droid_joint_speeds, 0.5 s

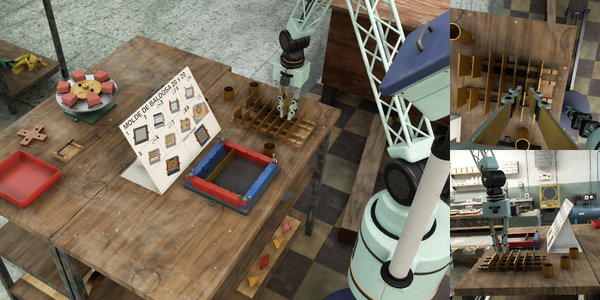R joints 32 37 117 0 26 58, 604 -354 86, 0 0 -100, -100 -1 0, 20. Torso joints 166. Base. Camera -54 1171 1403, 39 -62 -68, -85 -53 0

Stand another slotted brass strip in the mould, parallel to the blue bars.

[0.00, 0.09, 0.02, 0.00, -0.11, 0.00, 0.89, 0.000, 0.000, 0.000, 0.000]
